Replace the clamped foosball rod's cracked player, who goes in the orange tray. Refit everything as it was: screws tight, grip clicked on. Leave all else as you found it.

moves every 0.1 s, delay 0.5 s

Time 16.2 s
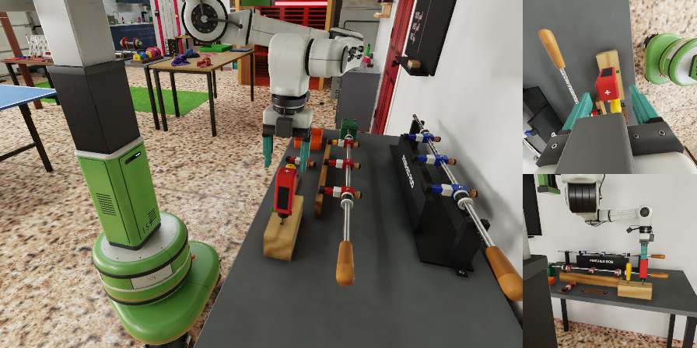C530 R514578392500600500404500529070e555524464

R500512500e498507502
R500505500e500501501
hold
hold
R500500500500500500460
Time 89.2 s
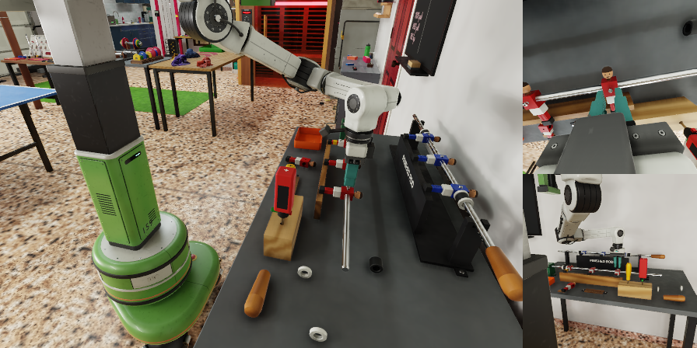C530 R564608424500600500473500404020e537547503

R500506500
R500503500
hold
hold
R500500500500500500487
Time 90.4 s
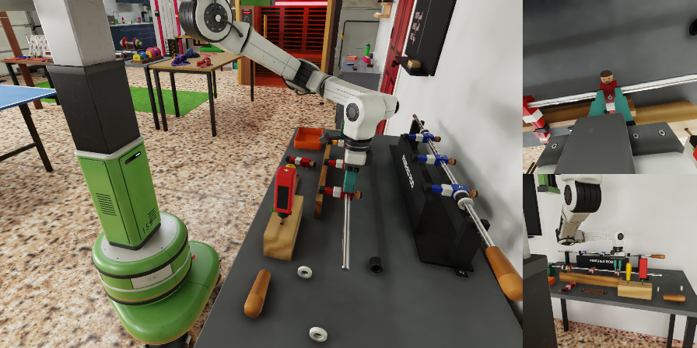C530 R564613424499600500473500404020e536549502

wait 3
R500495500
R500490500
R500485500
R499481500
R498479501
R495481504
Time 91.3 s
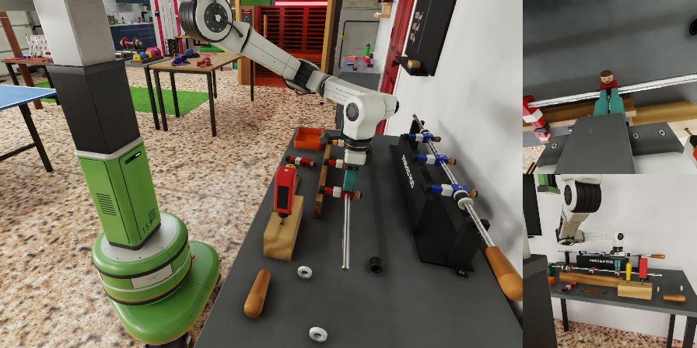C530 R564613424500600500473500404008e536549502

R488491509
R480502515e489501518
R471509522
R465512527
R461514529
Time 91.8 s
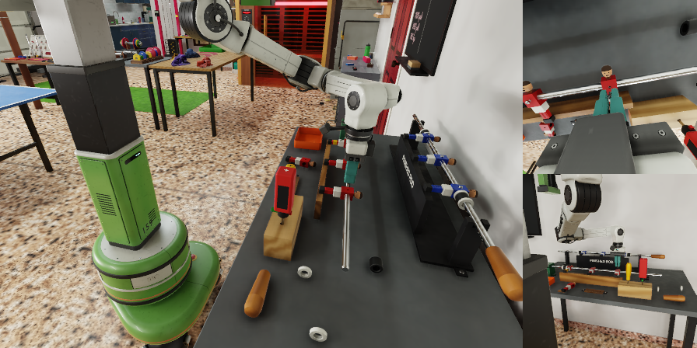C530 R563604424500600500473500404008e537545504

R460514529e468506531
R460514530e467503530
R461515529e465501529
R465521526
R471526521
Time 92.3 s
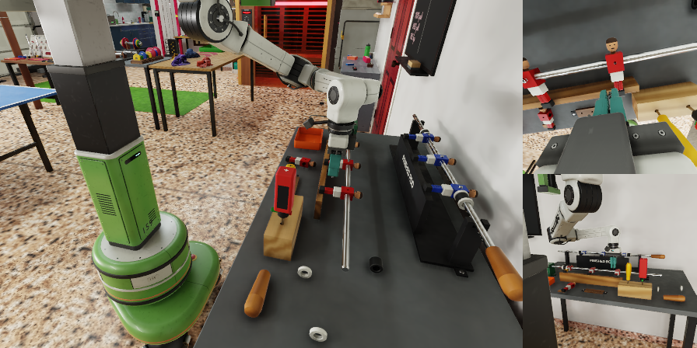C530 R551606434500600500473500404008e529547514

R480529514
R489528508
R496522504
R499514502
R500506500
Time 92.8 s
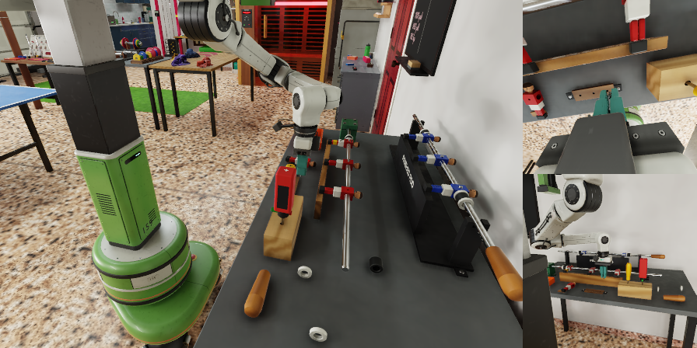C530 R531614449500600500473500404008e511550529

R500502500
hold
hold
R499502500
R499505500
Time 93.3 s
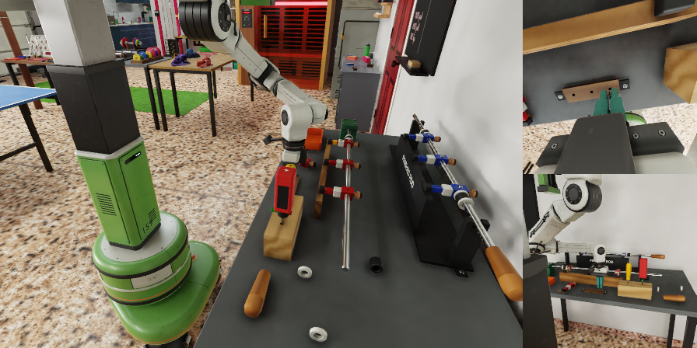C530 R525627453500600500473500404008e503553532

R499507500
R500507500
R500506500
R500505500
R500503500
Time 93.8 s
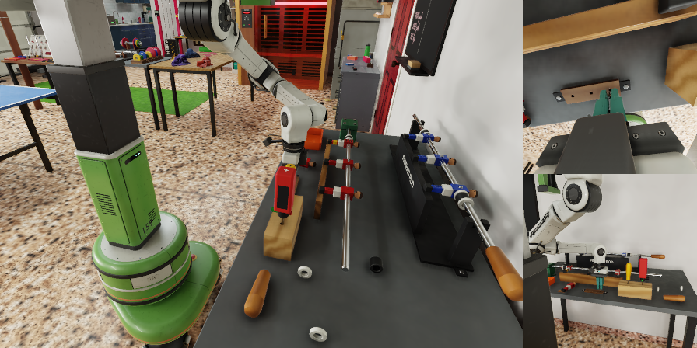C530 R525629453499600500473500404008e503554532

hold
hold
R500500500500500500512
hold
hold
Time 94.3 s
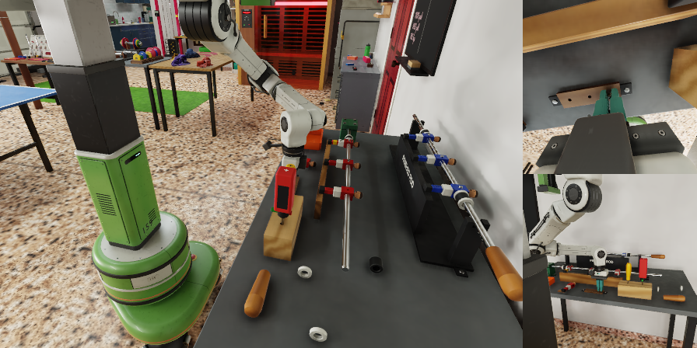C530 R525632453499600500473500404008e502555531

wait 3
R500499500500500499530
R500494500
R500488500500500500500
R501478499
R504468496
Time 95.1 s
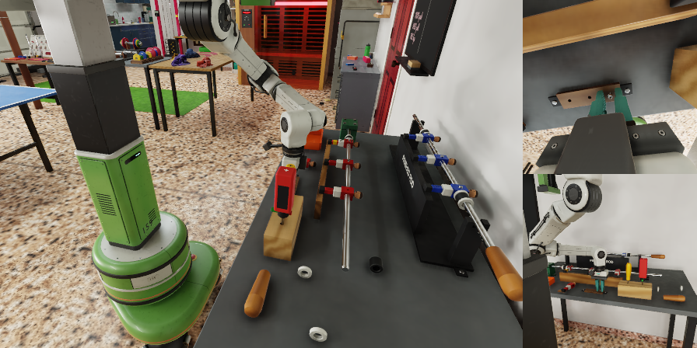C530 R525632453499600500473500404020e502555531

R511461489
R519459483
R528467475e537494478
R535479469e541497470
R540491465e539501465
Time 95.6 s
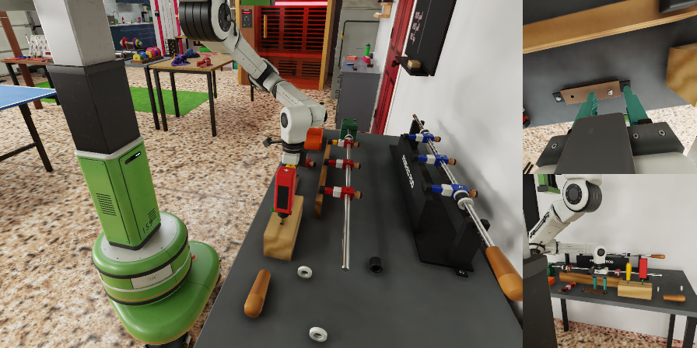C530 R525627453500600500473500404050e503553532

R540498465e534502463
R535501469e528500467
R528502474
R520502482
R513501489
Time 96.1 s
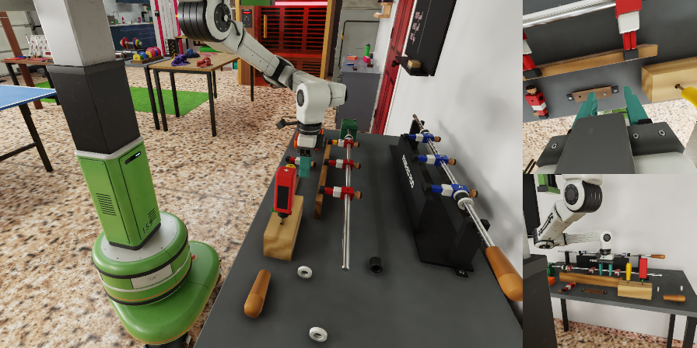C530 R537609443500600500473500404050e518550524

R506501495
hold
hold
hold
R500503500
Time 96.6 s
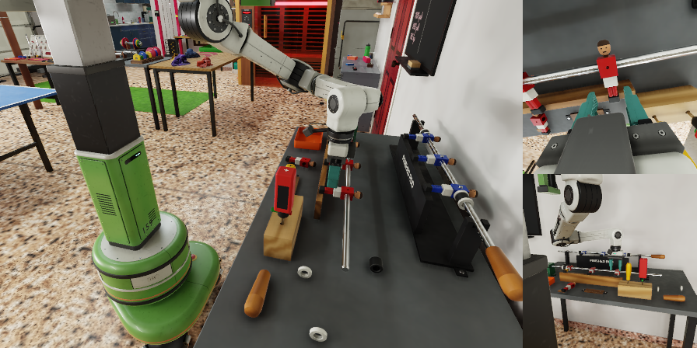C530 R554609428499600500473500404050e532550508

R500508500
R500515501
R500519500
R500517500
R500511500
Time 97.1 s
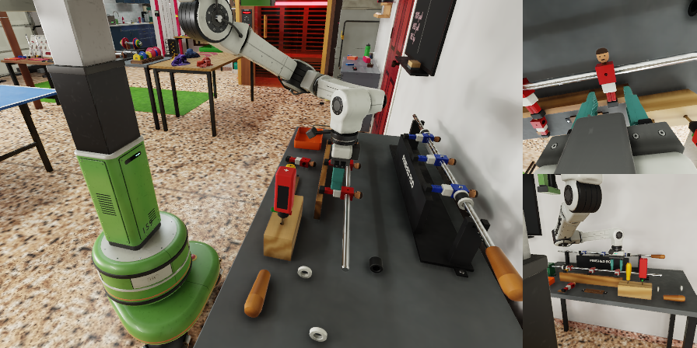C530 R555610426500600500473500404050e533550506

R500505500
hold
hold
R500500501500500500470
hold
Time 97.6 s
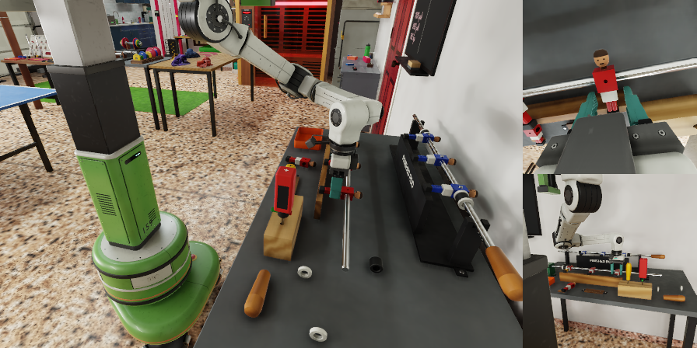C530 R555618426500600500473500404050e531554506

hold
hold
hold
hold
hold
hold
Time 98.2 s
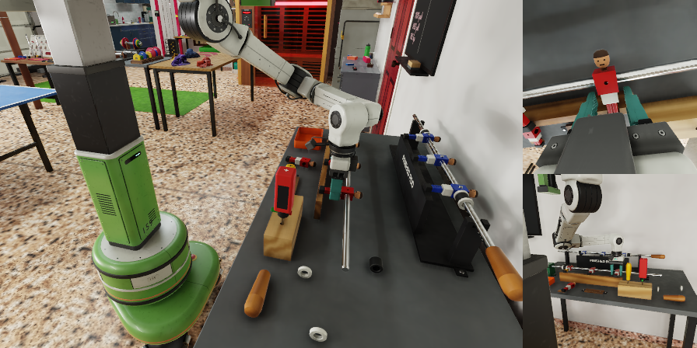C530 R555619427500600500473500404050e530554506

hold
R500499500500500500493
R500499500500500500504
hold
hold
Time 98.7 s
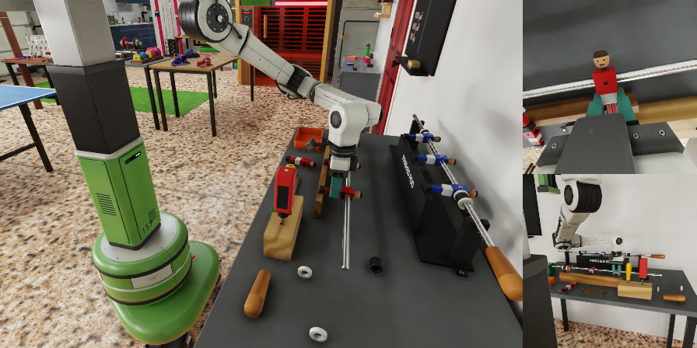C530 R555619427500600500473500404026e530554506

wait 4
R498500495
R497499490
R494499483501500502500
R493498476501500504500
R490497466502500507500e517501466
R488497459503500509500e519500457
R487497453502500509500e517501451
R486497452502500507500
R486498451501500504500
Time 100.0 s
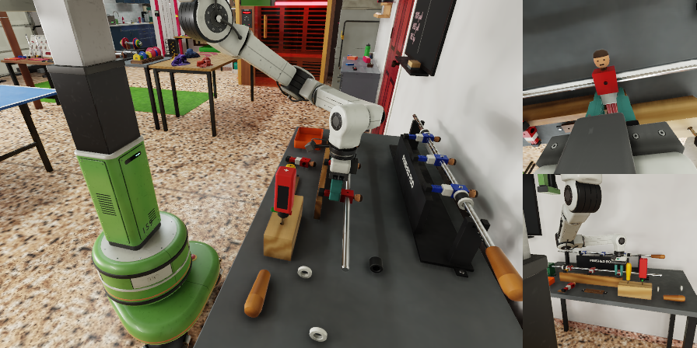C530 R553618420497600501473500404026e533555499

R486499451
R486500451
R486500452e503496455
R486500452e502494454
R487499451e498494453
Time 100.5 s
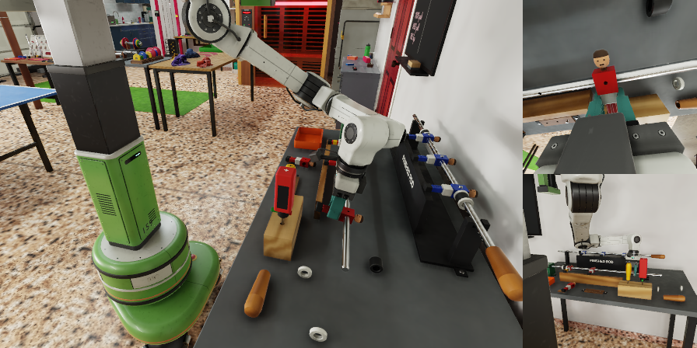C530 R547617399484599505473501404026e540556479

R487499451e495494453
R487499454e493493455
R489500460e493493461
R491500468
R494499478
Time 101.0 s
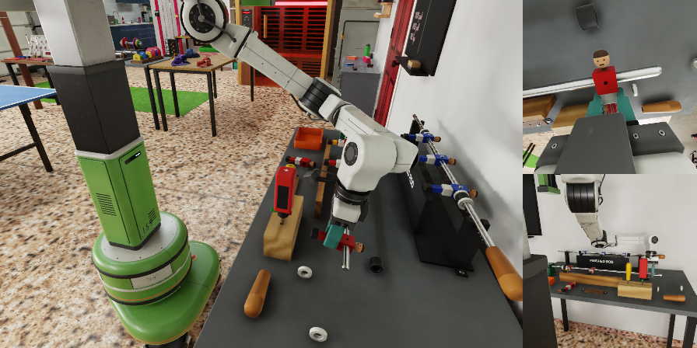C530 R540617372483598505473501404026e542555454

R497499486
R502501491
R506503491499500498500
R514505487499500497500
R523508482499500495500
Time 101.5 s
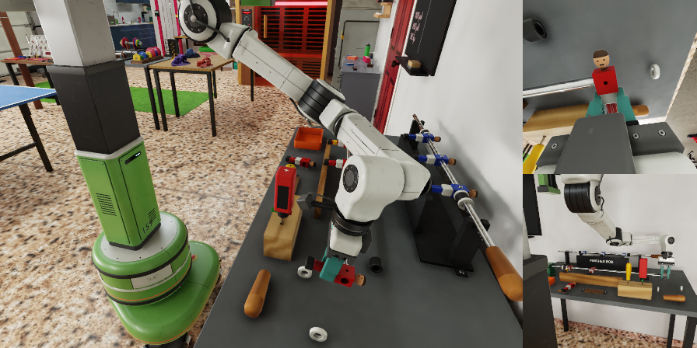C530 R534617351483598505473500404026e539551432

R533513481498500493500
R541516486497500491500
R545518500497500490500
R543518513497500489500e507500512
R535515522497500491500e511503523
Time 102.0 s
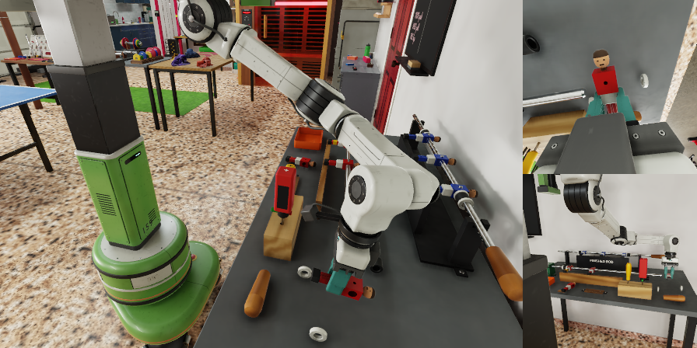C530 R538619345486599504473500404026e537550425

R525510523498500494500
R515506518499500496500
R509504512
R504501506500500499500
R501500502
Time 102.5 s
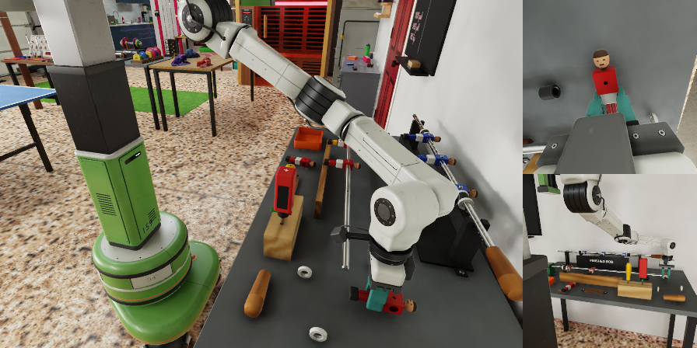C530 R559628344502600500473500404026e535547420

hold
hold
R500502500
R500505500
R500507500
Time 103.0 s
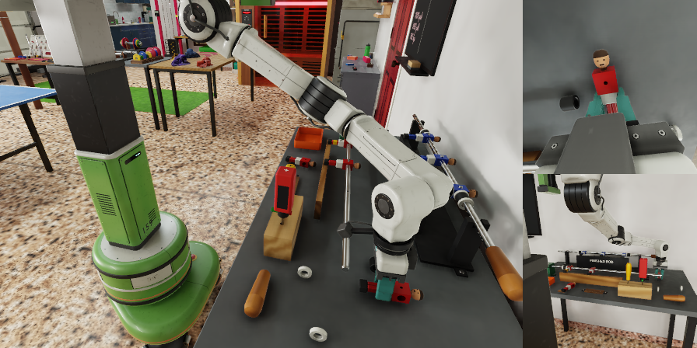C530 R565630351507600498473500404026e539549429

R500507500
R500506500
R500504500500500500517
hold
hold
R499500500
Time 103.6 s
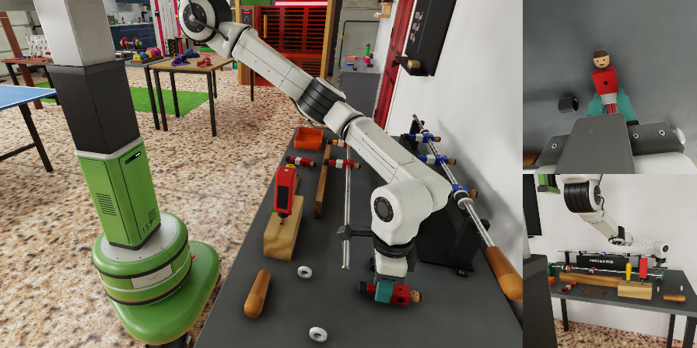C530 R565632351507600498473500404026e538550428

hold
hold
hold
hold
hold
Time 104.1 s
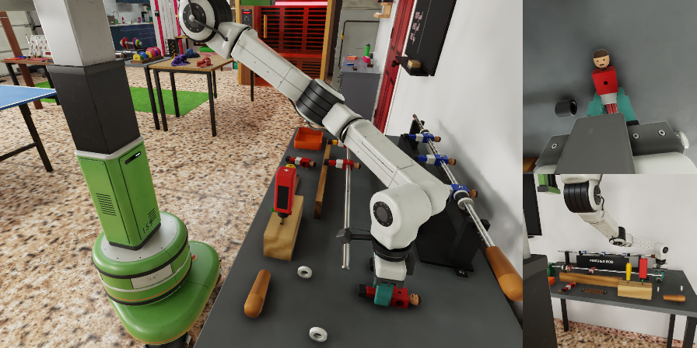C530 R565634351507600498473500404026e537550427

hold
R500495500
R500489501
R501479503
R501470507500500500477
R502464517
R503465528e518490537
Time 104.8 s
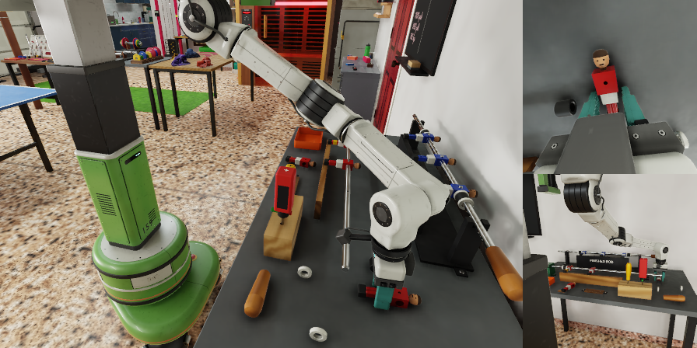C530 R565634351507600498473500404043e537550427

R503474540500500501500e516494545
R504483548e511499550
R504491552501500502500e506503551
R504495553e502504550
R505497553501500502500e499504550
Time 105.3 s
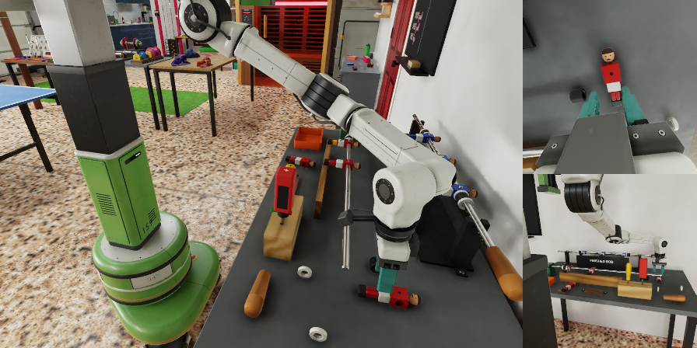C530 R565622354508600498473500404043e542548435

R505497553e496502549
R505497552e494501548
R504496552500500501500e492499547
R505496553501500502500
R505496553
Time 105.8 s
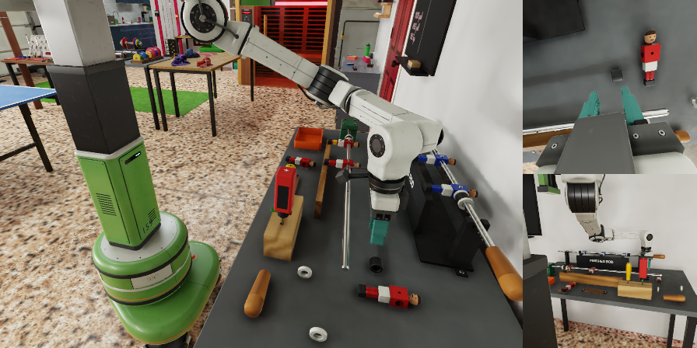C530 R568614379506600498473500404038e547547461

R504497552
R505496552500500501500e484495542
R505496552e483492540
R505496553501500502500
R504496552
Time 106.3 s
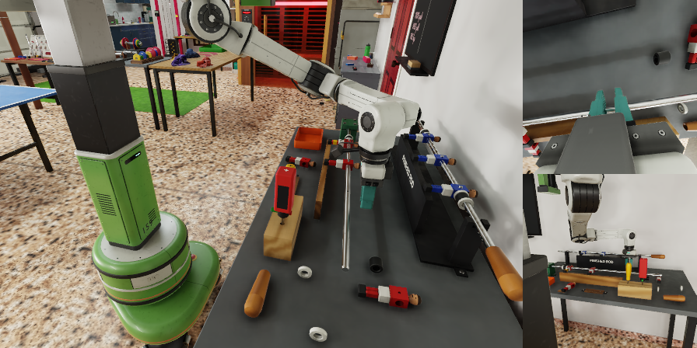C530 R570612407504600499473500404020e543547487

R504497552
R504496552500500501500e479491532
R505496550
R505497544501500501500
R503498536
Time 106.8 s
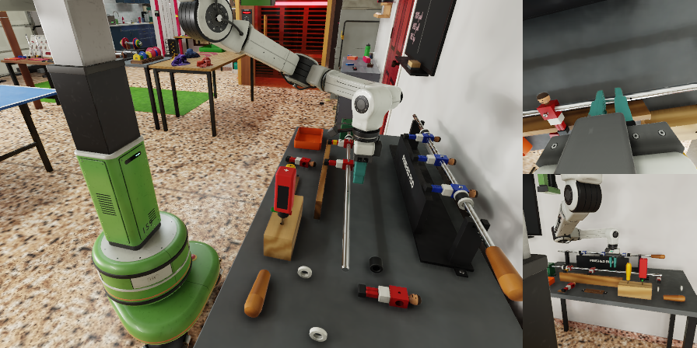C530 R573610435502600499473500404020e534545509

R502498525
R501498515
R501499506
hold
hold
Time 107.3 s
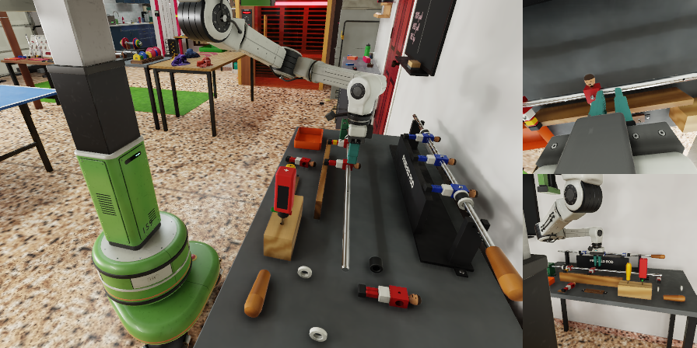C530 R575608461501600499473500404020e523542525

hold
R500502500
R500505500
R499508500
R499510500
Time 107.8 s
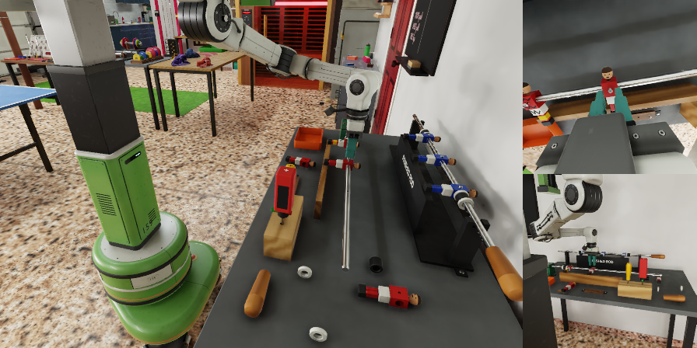C530 R576608469500600500473500404020e519541529

R500509500
R500506500
R500503500
hold
hold
R500500499500500500487
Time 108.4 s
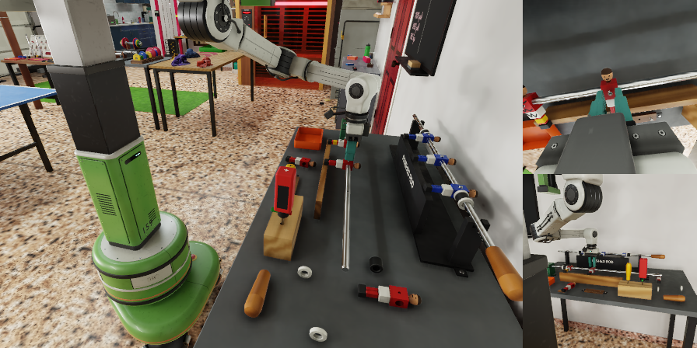C530 R576611469500600500473500404020e519542528

hold
hold
hold
hold
hold
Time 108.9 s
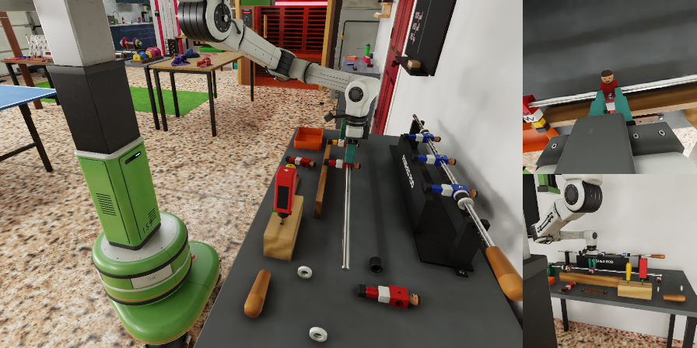C530 R576613469500600500473500404020e519543528

hold
hold
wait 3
R499499500500500500497
hold
hold
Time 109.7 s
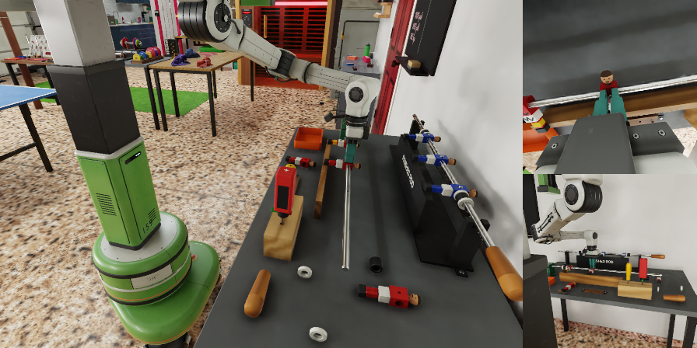C530 R576613469500600500473500404008e519543527

hold
R500495500e503494501
R500490500
R500485500
R499481500
R497479500
R493481499
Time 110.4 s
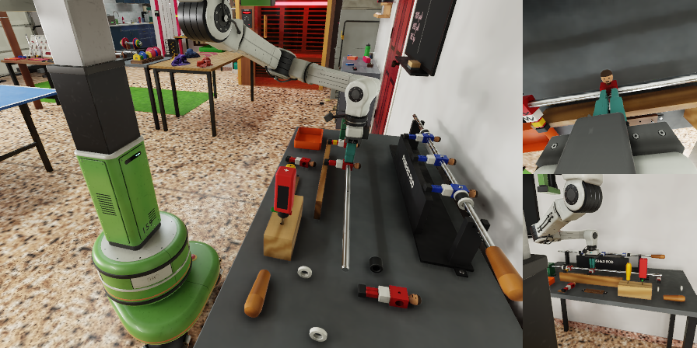C530 R576613469500600500473500404008e519543528

R485491498
R475501497
R464510495e482507510
R456513495
R451514494
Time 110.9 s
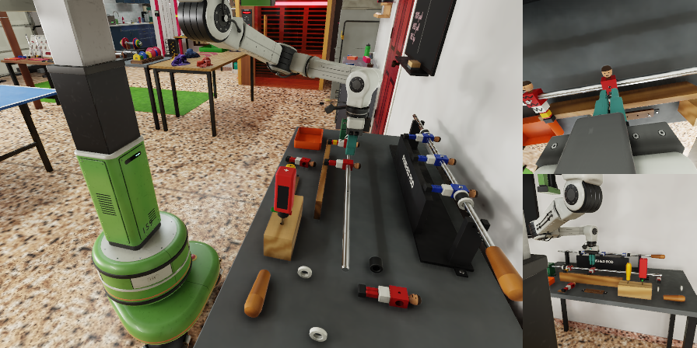C530 R576605469500600500473500404008e520539529

R450514493
R450514493
R451516494e476510507
R457520495
R464525496
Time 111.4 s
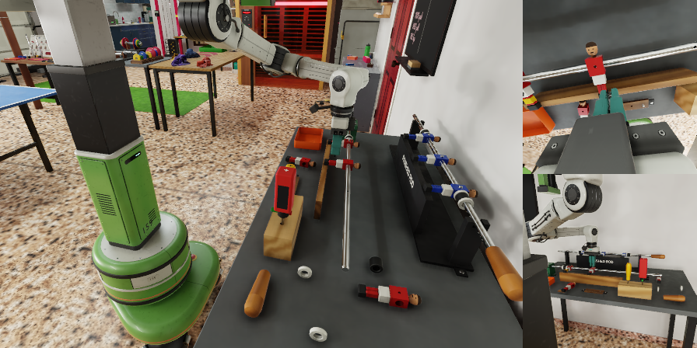C530 R561606467501600500473500404008e512541534

R475529497
R486529498
R494523499
R498514500
R500506501
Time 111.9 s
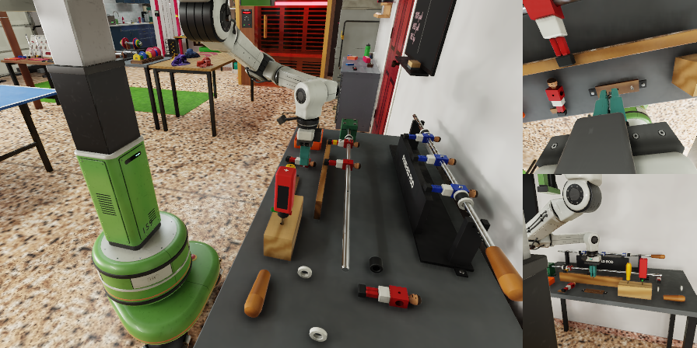C530 R533616464501600500473500404008e496549538

hold
hold
hold
hold
R500502499
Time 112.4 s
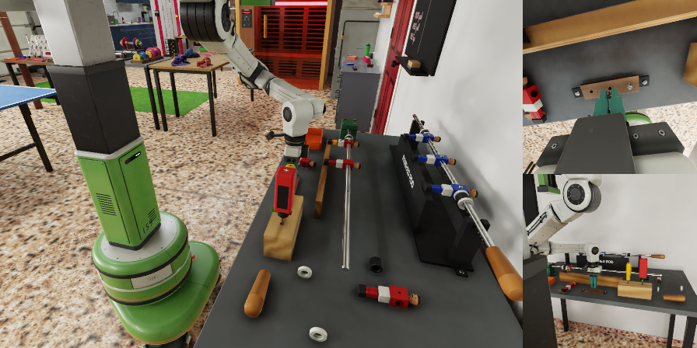C530 R528627463500600500473500404008e493553537

R500505499
R500507500
R500507500
R499507500
R499506500
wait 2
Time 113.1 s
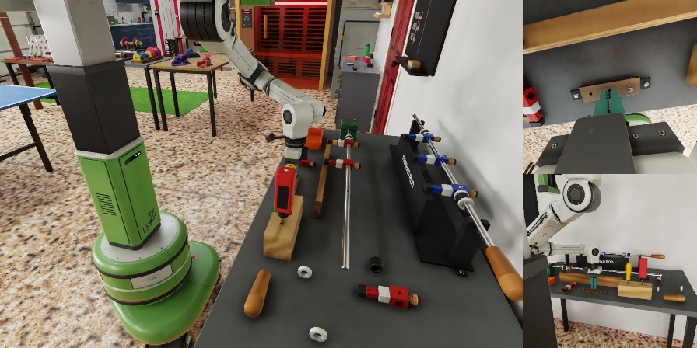C530 R528629463500600500473500404008e493554536

hold
R500500500500500500512
hold
hold
hold
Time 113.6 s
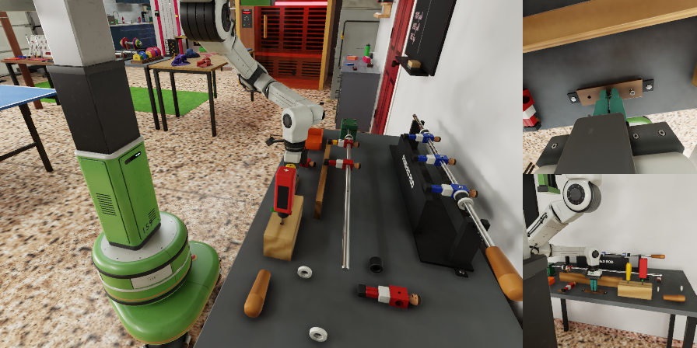C530 R528632463500600500473500404008e492555536

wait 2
R500497500500500500530
R500492500
R501482500
R503472501
R510464502
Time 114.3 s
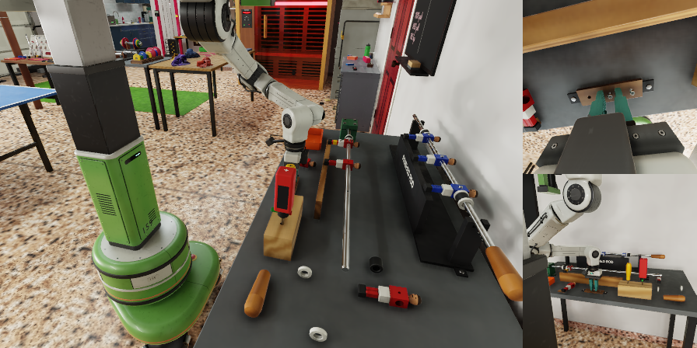C530 R528632463500600500473500404020e492555536

R520459504
R532462507
R543473509
R550485510
R552495511
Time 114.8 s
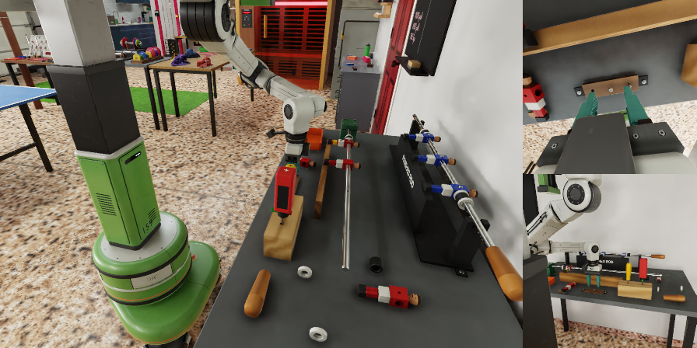C530 R529623463500600500473500404050e494552537

R549501511e523492491
R543503509e520493491
R533502507
R521501505
R511500502
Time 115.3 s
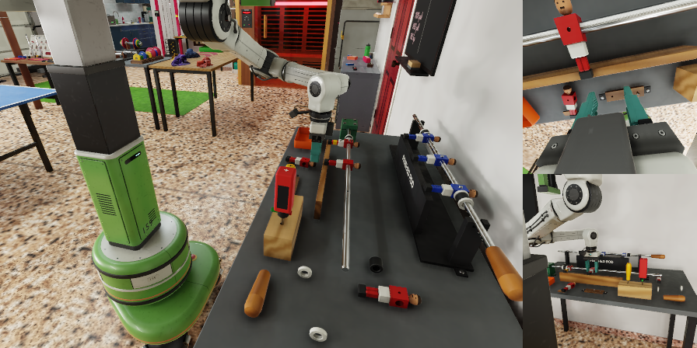C530 R549608467500600500473500404050e504544537

R504500501
hold
hold
hold
R500504500
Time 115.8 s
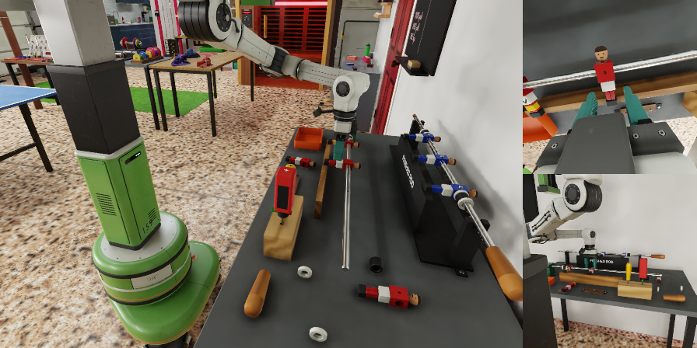C530 R568609471500600500473500404050e513541533

R500509500
R499515500
R499519500
R500517500
R500511500
R499505500
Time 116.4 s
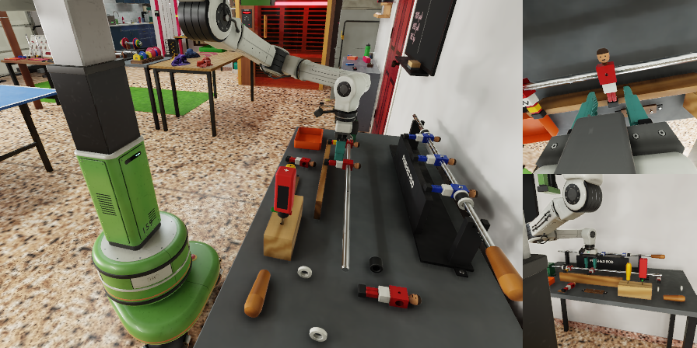C530 R568610471500600500473500404050e513542533

R500502500
hold
R500499499500500500470
hold
hold
